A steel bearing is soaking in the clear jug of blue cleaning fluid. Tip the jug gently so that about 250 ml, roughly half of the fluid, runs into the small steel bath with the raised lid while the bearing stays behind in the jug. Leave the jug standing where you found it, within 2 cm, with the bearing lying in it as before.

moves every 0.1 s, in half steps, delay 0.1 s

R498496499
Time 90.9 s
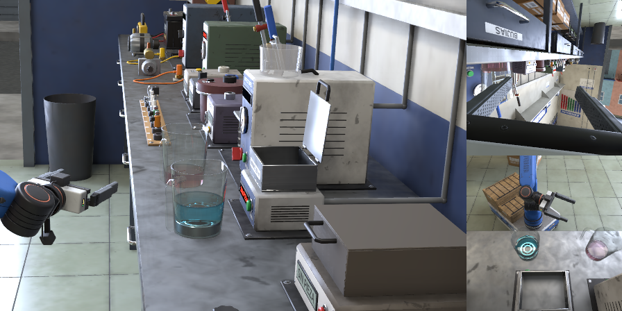C515 R420640691527507596405490528128

R498490499498498499500
R496480495495494497500
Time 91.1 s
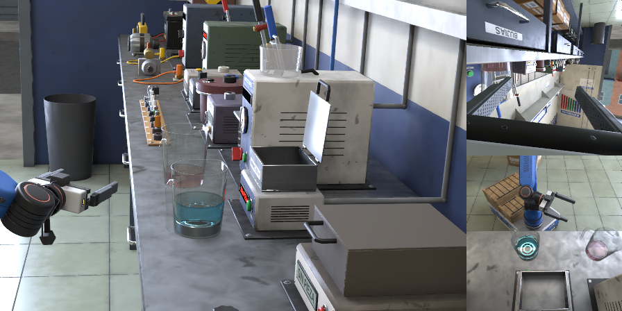C515 R420640691527508596405490528128

R495466489488488495500
R493454483481484493500
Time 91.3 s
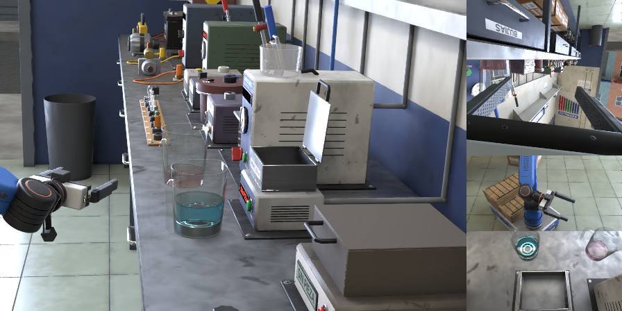C515 R420638690525510596404491525128

R495442476474476489500
R496434466466468485500
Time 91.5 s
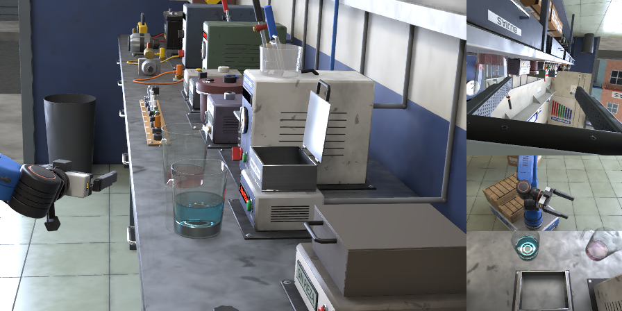C515 R419633688519517597402496520128

R501438454457462481500
R506446444450460479500
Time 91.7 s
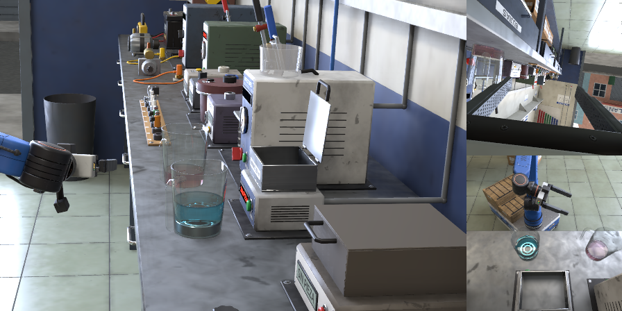C515 R419626684508529595400503508128

R515458439447460476500
R523470437447460476500
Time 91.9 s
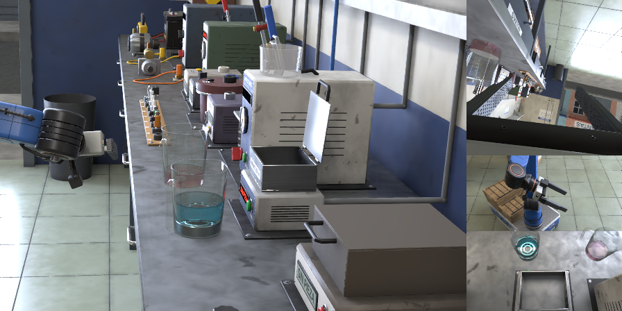C515 R420621678498546589401511492128

R531482441446462474500
R540488444444464473500
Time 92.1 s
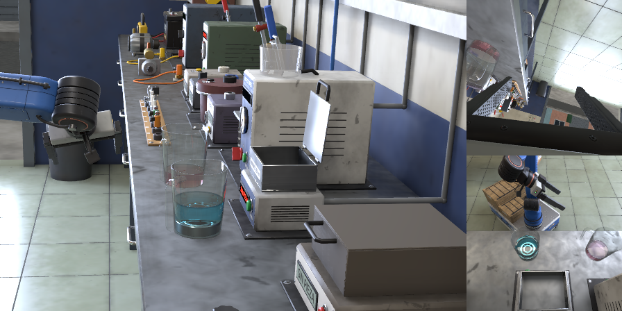C515 R424619670490566574406518472128

R548490450443466471500
R556490456443468471500
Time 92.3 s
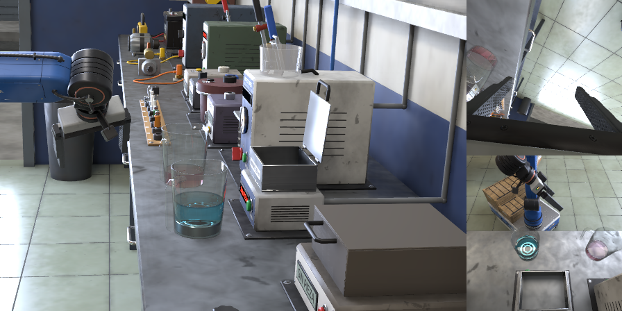C515 R428618666490578562410520461128

R560490464443472469500
R568488470444476466500
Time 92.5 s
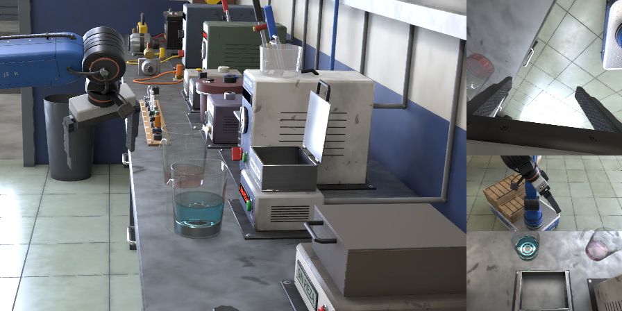C515 R434617662492589544417519447128

R572486475443478463500
R575484480443480461500
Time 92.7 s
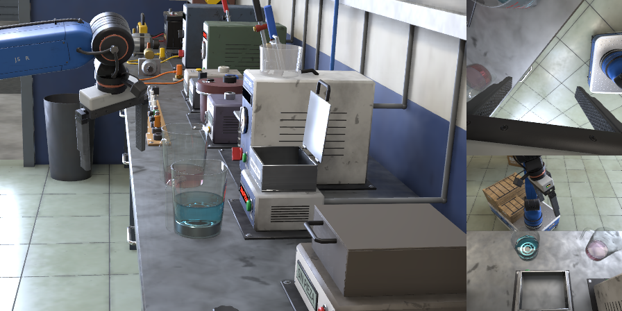C515 R443616658503598520426516434128

R577482486444482460500
R578482489446484458500
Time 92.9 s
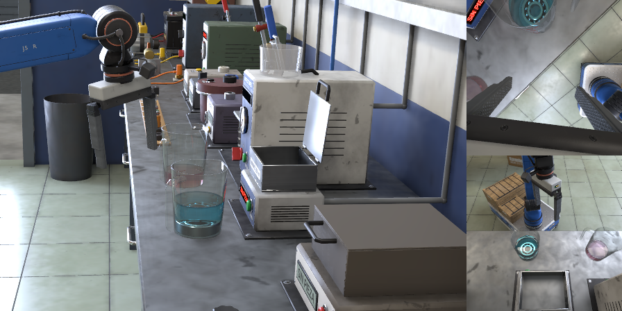C515 R449615656513599505431513428128

R574482491448488457500
R566484489452490456500
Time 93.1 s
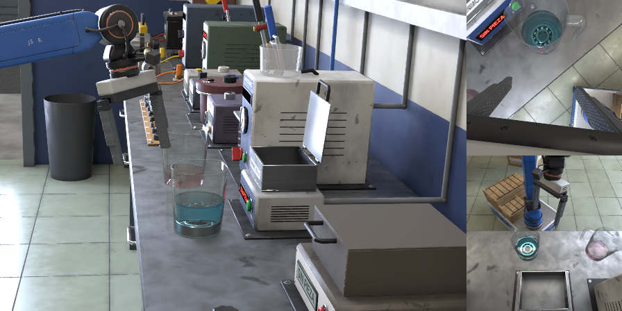C515 R460613655530594483438506422128

R555490488459492460500
R538494487468494468500
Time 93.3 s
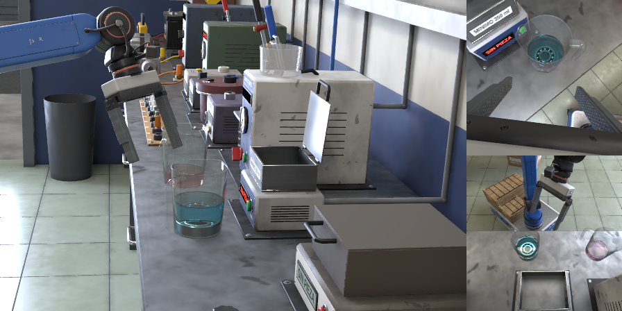C515 R465612654541587473440503420128

R524498491478498475500
R514500492485498484500
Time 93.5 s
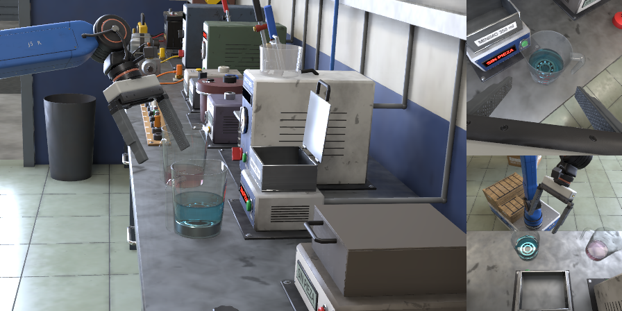C515 R469612652551578464442501419128

R507500496491498490500
hold
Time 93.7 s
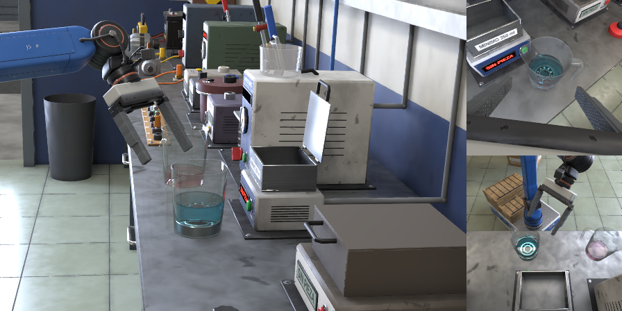C515 R470612652554575462442500418128

hold
hold
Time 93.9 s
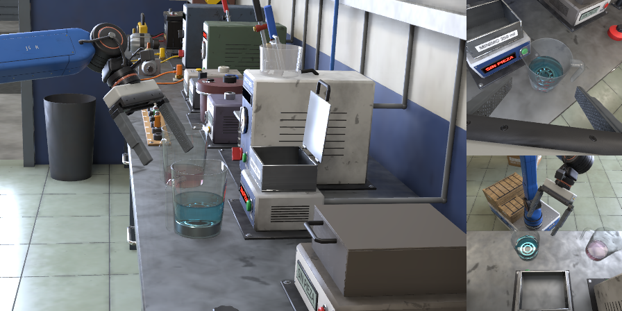C515 R470612652555574461442500418128

hold
R496496499
R495494497
hold
R496494499
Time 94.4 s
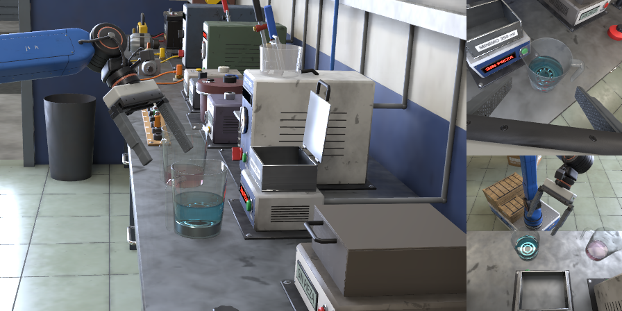C515 R470612652555574461442500418128

hold
hold
R503502495
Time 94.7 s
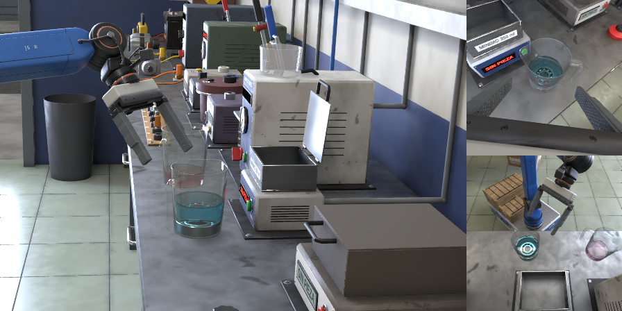C515 R470612652555574461442500418128

R510512491
R522528483500498500500
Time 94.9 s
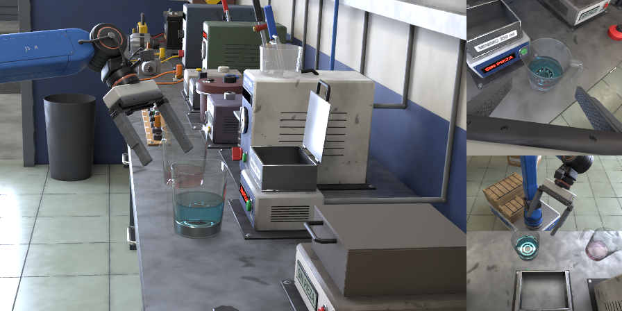C515 R471612651555574462442500418128

R534540475500496500500
R543550469500494500500
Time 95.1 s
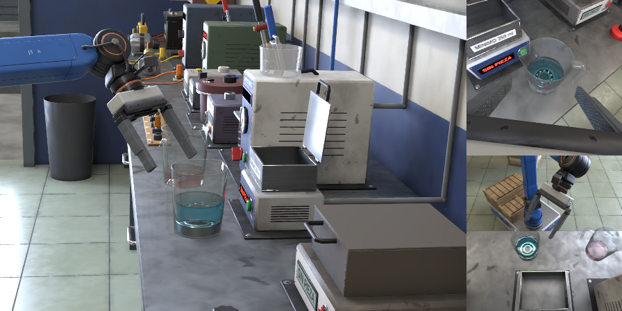C515 R475618648555574462444500417128

R544554466499494498500
R541552469
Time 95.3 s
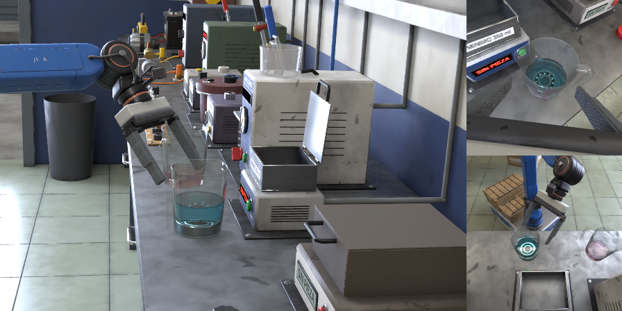C515 R479622646556575463445500417128

R536546473
R529536479
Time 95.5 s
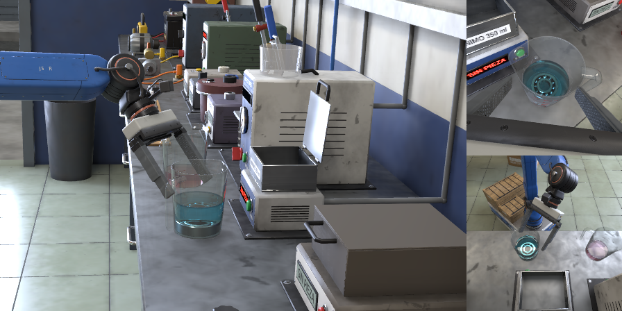C515 R483628643556574464446500416128

R524530483
R519522486
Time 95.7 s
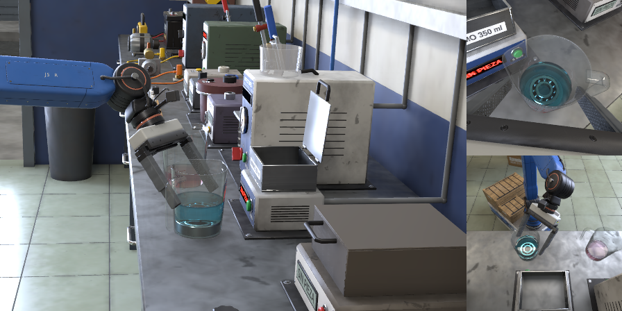C515 R486632641556574464446500416128

R513518488
R508510491
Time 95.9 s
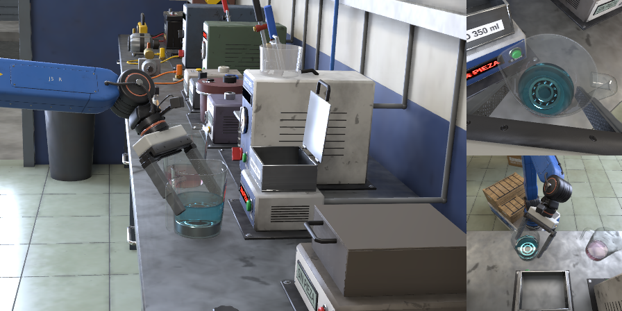C515 R488635639556574464446500416128

R505506496
hold
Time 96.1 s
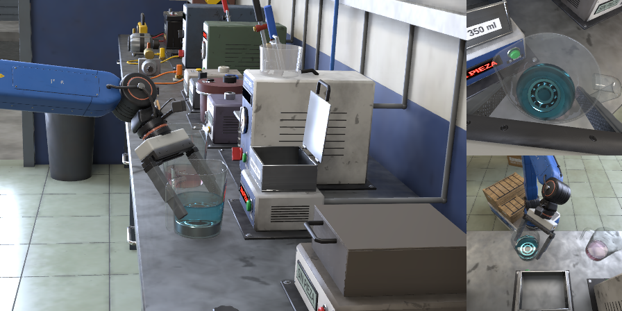C515 R490636638556574464446500416128

hold
R498496499500500500460
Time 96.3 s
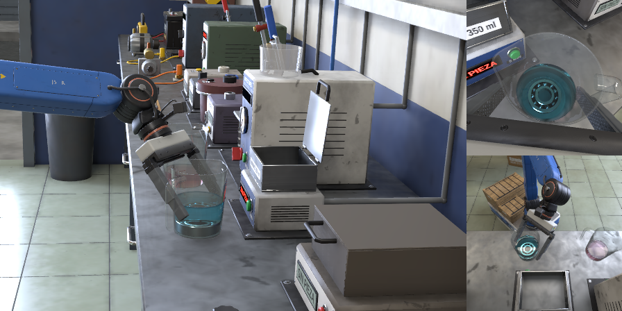C515 R490637638556574463446500416128

R498496499500500500460
R498496499500500500460
hold
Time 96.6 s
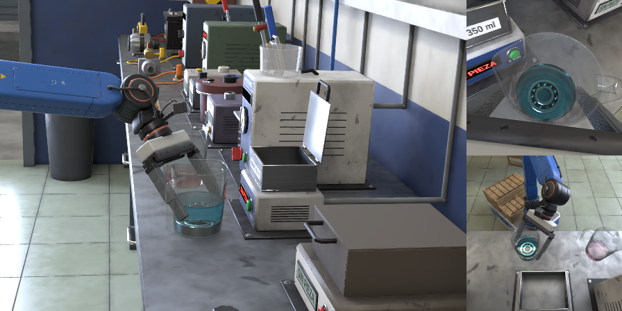C515 R490637638556574463446500416128

hold
R498494501500500500490
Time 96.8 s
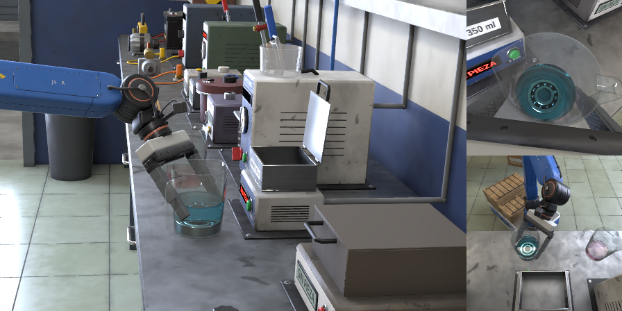C515 R490637638556574463446500416117

R498494501500500500490
R498494501502500499490
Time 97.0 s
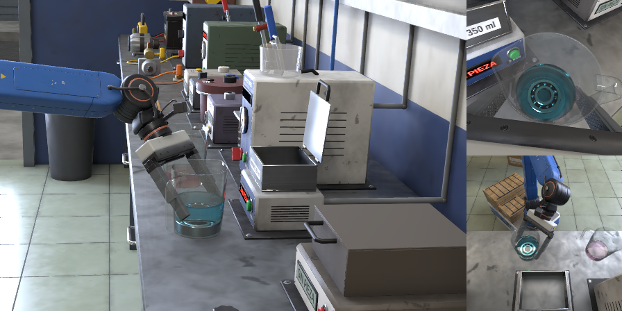C515 R490637638556574463446500416117

hold
hold
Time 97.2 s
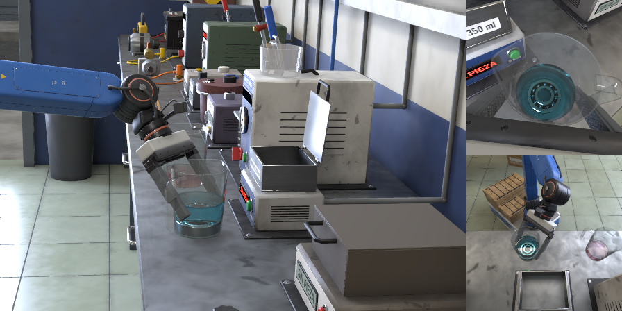C515 R490637638556574463446500416117

hold
hold
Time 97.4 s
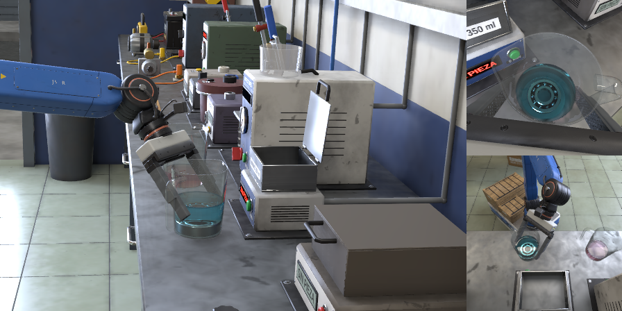C515 R490637638556574463446500416117

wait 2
R496492501
hold
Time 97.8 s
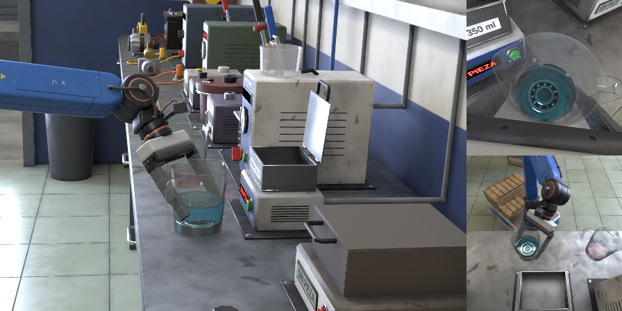C515 R490637638556574463446500416117

hold
R498486501
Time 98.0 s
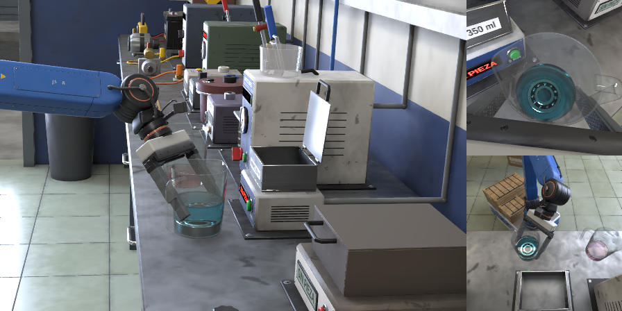C515 R490637638556574464446500416117

R498478501
R498464501
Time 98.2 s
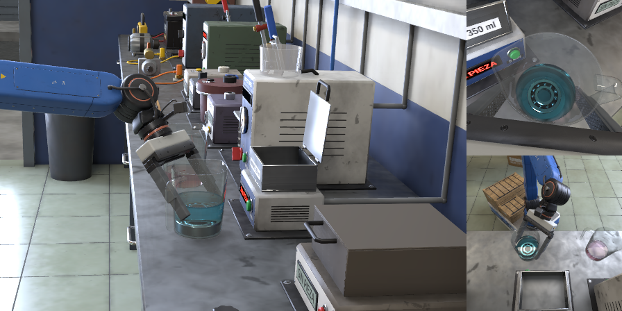C515 R490636638556575464446500416117

R499452498
R502432499
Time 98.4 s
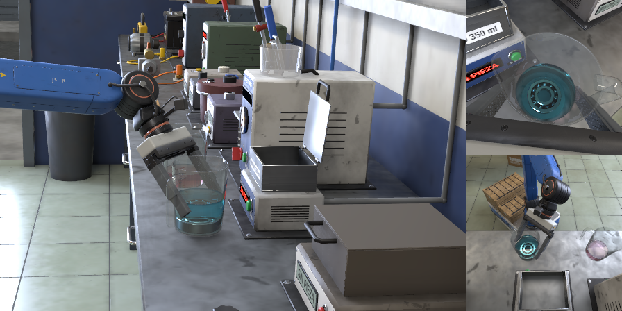C515 R490634638556575464446501416117

R508420500498498499500
R516408499498496499500
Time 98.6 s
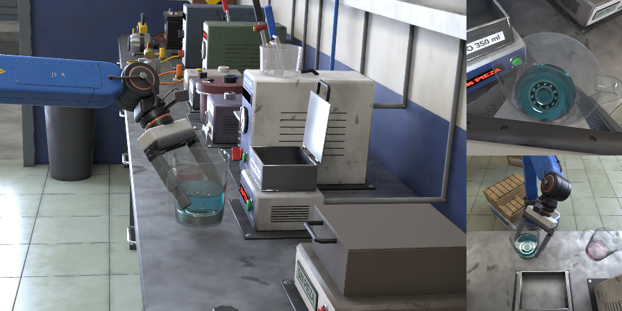C515 R491629638556575464446500416117

R526402496499496498500
R534392494499494498500
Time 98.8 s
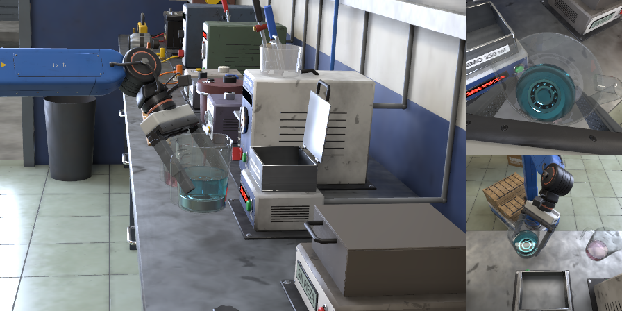C515 R492620638556575464447500415117

R544386493499492498500
R555388494498490499500
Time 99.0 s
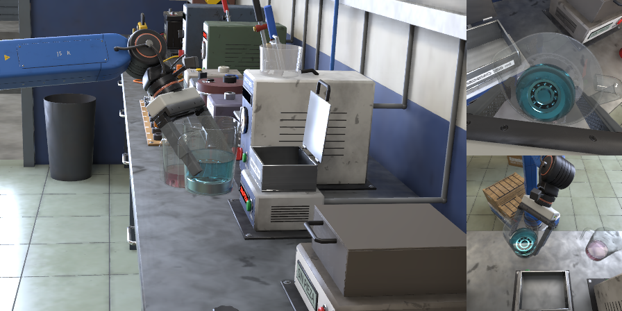C515 R496610638557575466448500414117

R564398492492488500500
R571420492479486506500
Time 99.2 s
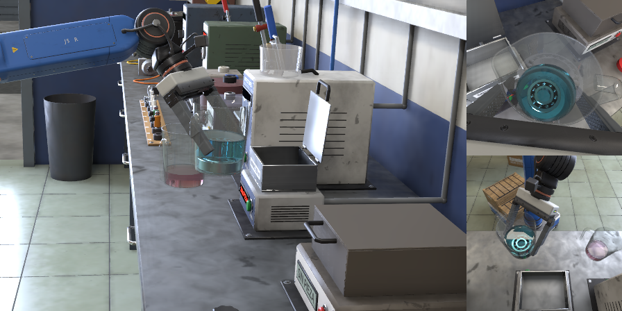C515 R502599637557575468452499413117

R570444490466486512500
R560472491460488514500
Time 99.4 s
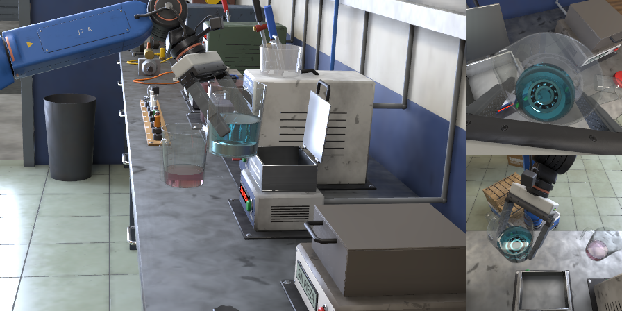C515 R511589636556575465458489410117

R541492492462490513500
R526502495465494510500
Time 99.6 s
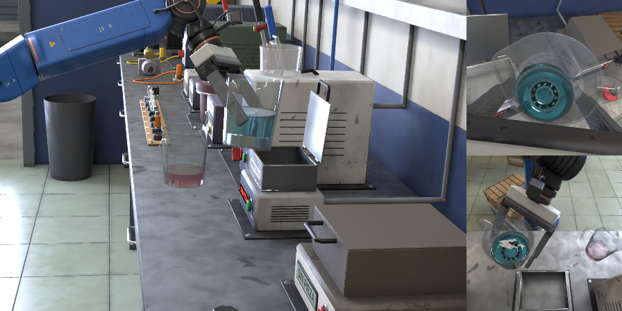C515 R516588635554573458461478411117

R516506497471498508500
R510506497477498507500
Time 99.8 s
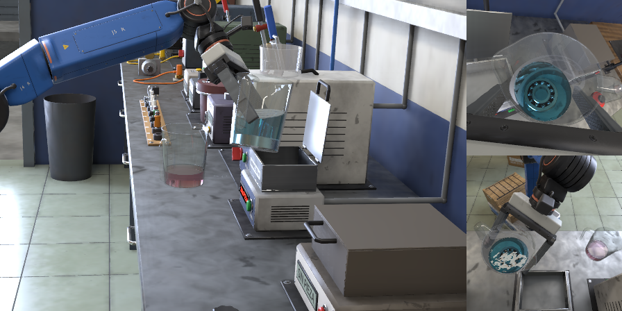C515 R520589634552570451465465413117

R505506496481498508500
R501500498487500504500
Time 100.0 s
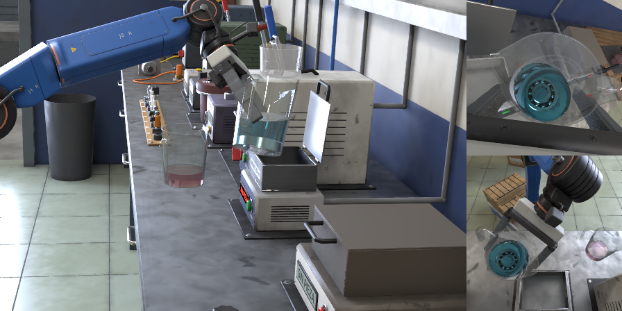C515 R521590634550567445467457416117

R498496501492500502500
R496494499496500501500
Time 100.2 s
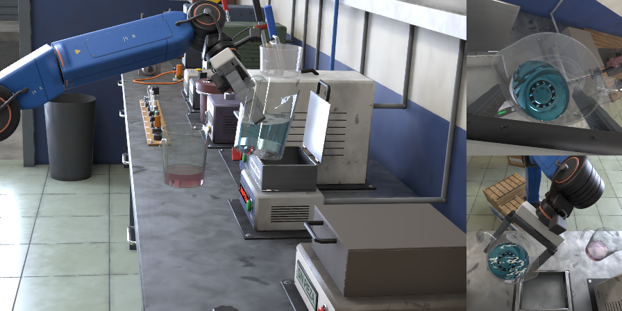C515 R522591634549565442468452419117

hold
hold
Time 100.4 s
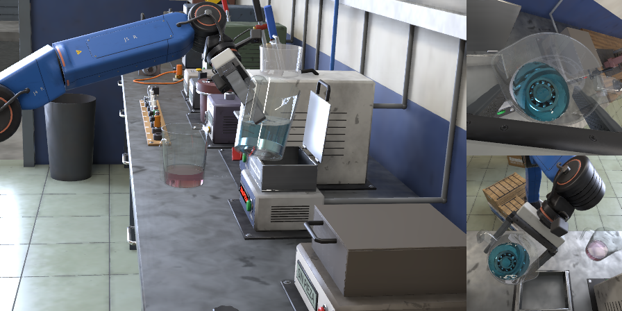C515 R522591634549565441468451419117

hold
hold
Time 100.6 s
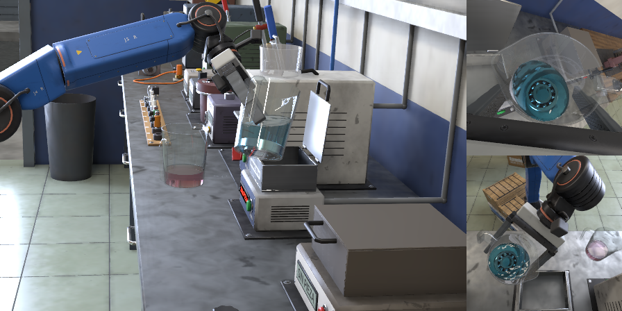C515 R522592634549565441468451419117

hold
hold
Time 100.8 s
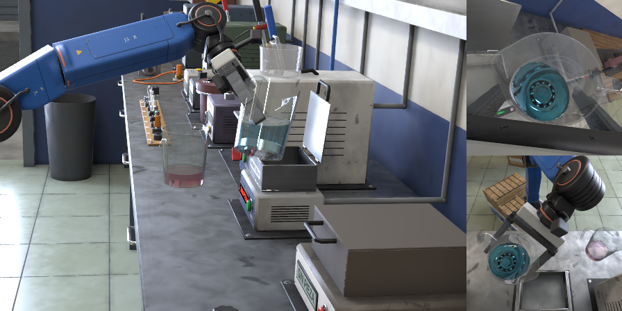C515 R522592634549565441468451419117

R496494499496500499500
R495496497492500502500
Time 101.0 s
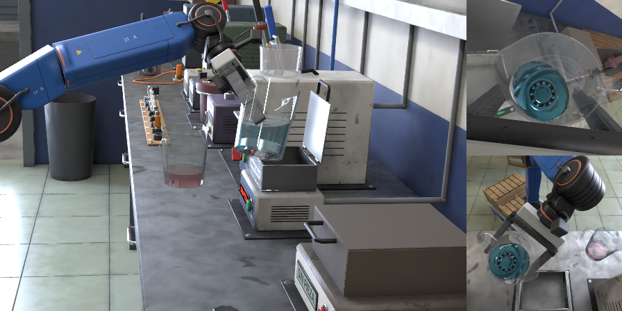C515 R522592634549565441468451419117

R494500495487500504500
R494500493481500506500
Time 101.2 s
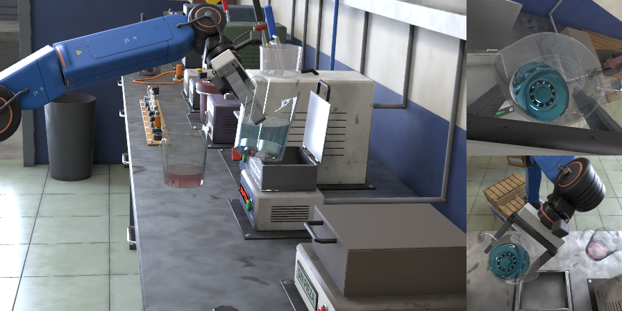C515 R522592634548564440468449420117

R494500495479500508500
R494498495479500508500
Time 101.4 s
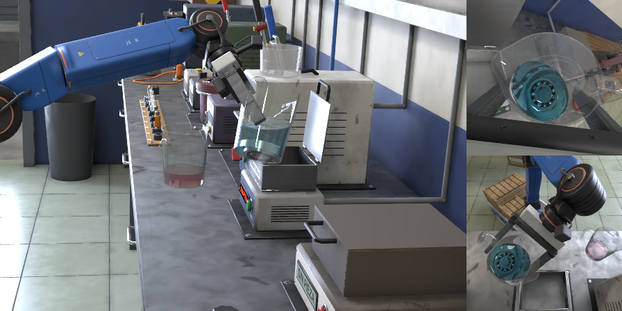C515 R521593633547561436470443424117

R494496495481500508500
R494490495481500506500
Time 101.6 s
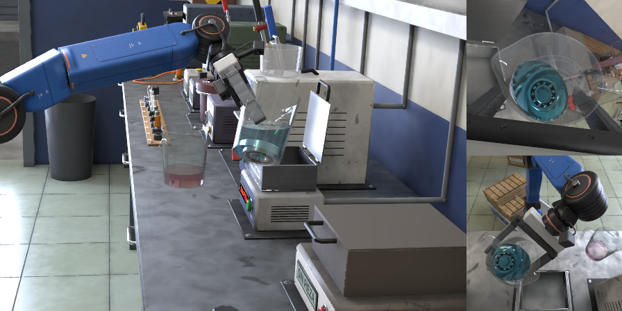C515 R521594633545558432472437428117

R495488497485500505500
R495490497487500504500
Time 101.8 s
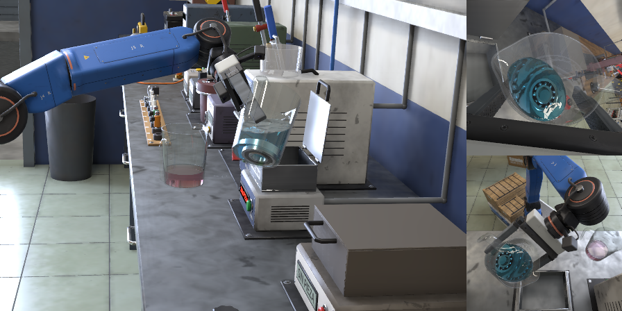C515 R521593632543553427474430433117

R495490497490500503500
R496492499490502503500
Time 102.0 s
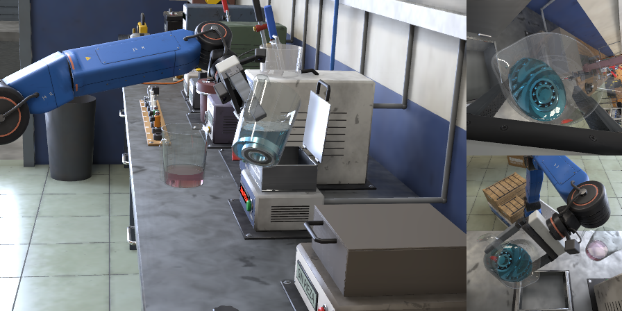C515 R521593632543551425475427436117

R496490499490502503500
R498490499490500503500
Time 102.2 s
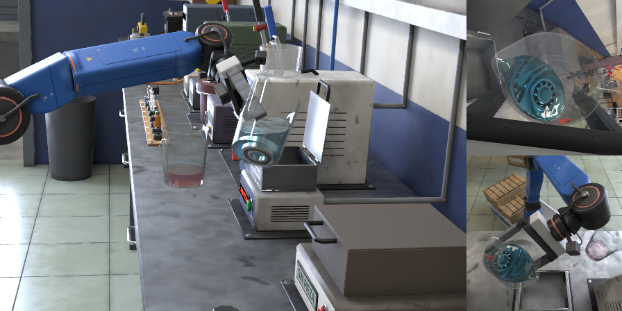C515 R521593632542550424475426437117

R495488497492500502500
R496490499492500502500
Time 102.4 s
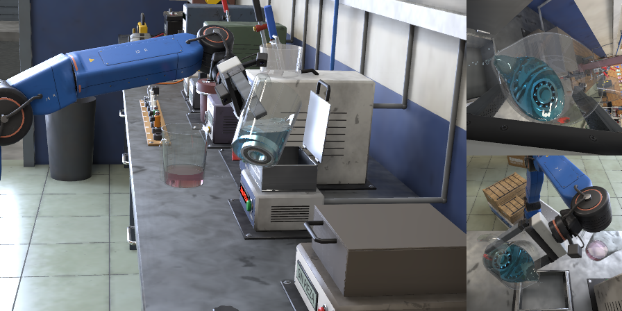C515 R521593632541548423476424440117

R496490499492500502500
R498490499492500502500
